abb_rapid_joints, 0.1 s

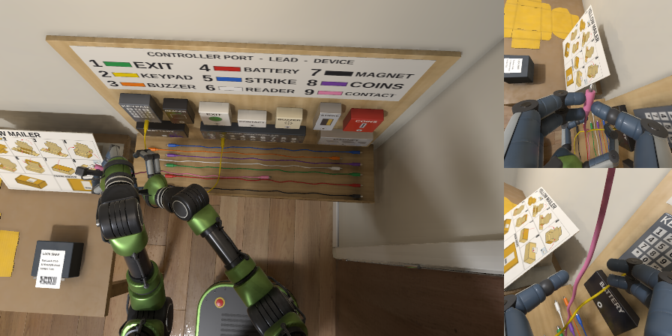R joints -41 29 72 40 -57 17, 623 330 250, 72 68 -17, 62 -49 61, 48, tips 0 -33 130, 12 32 131, -12 32 131. L joints 3 15 130 -16 -82 143, 575 365 363, 28 61 -74, 96 -23 18, 6, tips 0 12 129, 12 -11 130, -12 -10 130. Torso joints 691. Base. Camera 394 -37 1268, 22 3 -98, 5 -100 -2
T_ROB_R: MoveAbsJ [-40.6,28.9,72.4,39.7,-56.8,17.4], vmax, fine, tool0;
T_ROB_R: g_MoveTo 48.0;
T_ROB_R: Set_thumb [0.0,-33.1,129.8];
T_ROB_R: Set_index [11.5,32.2,131.1];
T_ROB_R: Set_middle [-11.5,31.9,130.5];
T_ROB_L: MoveAbsJ [3.4,14.6,129.9,-15.9,-82.5,143.4], vmax, fine, tool0;
T_ROB_L: g_MoveTo 6.0;
T_ROB_L: Set_thumb [0.0,12.5,128.9];
T_ROB_L: Set_index [11.5,-11.2,130.2];
T_ROB_L: Set_middle [-11.5,-10.0,129.9];
Set_torso [691.1];
Set_base [0.0,0.0,0.0];

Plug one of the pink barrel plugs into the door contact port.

T_ROB_R: MoveAbsJ [-40.7,26.5,78.3,29.4,-60.0,18.2], vmax, fine, tool0;
T_ROB_R: g_MoveTo 48.2;
T_ROB_R: Set_thumb [0.0,-33.2,129.7];
T_ROB_R: Set_index [11.5,32.2,131.0];
T_ROB_R: Set_middle [-11.5,32.0,130.5];
T_ROB_L: MoveAbsJ [10.0,15.8,129.8,-1.2,-86.9,144.5], vmax, fine, tool0;
T_ROB_L: g_MoveTo 0.0;
T_ROB_L: Set_thumb [0.0,9.3,127.2];
T_ROB_L: Set_index [11.5,-9.0,129.1];
T_ROB_L: Set_middle [-11.5,-8.8,129.7];
Set_base [-0.1,0.0,0.0];
